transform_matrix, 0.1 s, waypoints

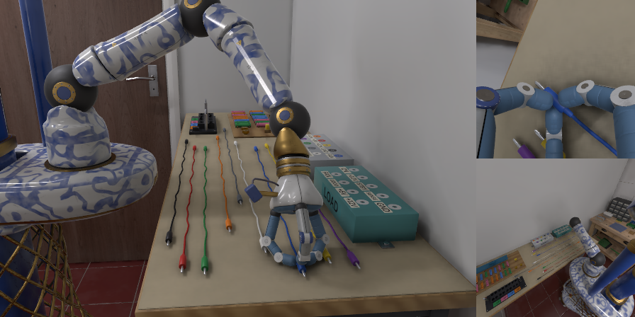R 510 -364 855, -1 -55 -84, 1 84 -55, 9, tips 0 -12 130, 12 5 132, -12 5 132. Base. Camera 366 -891 1215, 8 95 -31, 100 -8 0
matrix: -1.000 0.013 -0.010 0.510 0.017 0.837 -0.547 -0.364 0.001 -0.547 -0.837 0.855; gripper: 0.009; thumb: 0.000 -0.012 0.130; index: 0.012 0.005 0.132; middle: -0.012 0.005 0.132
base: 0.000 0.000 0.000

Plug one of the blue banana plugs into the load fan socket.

matrix: -1.000 0.013 -0.017 0.510 0.020 0.834 -0.552 -0.365 0.007 -0.552 -0.834 0.871; gripper: 0.000; thumb: 0.000 -0.011 0.130; index: 0.004 0.003 0.127; middle: -0.004 0.003 0.127
base: 0.001 0.001 0.000
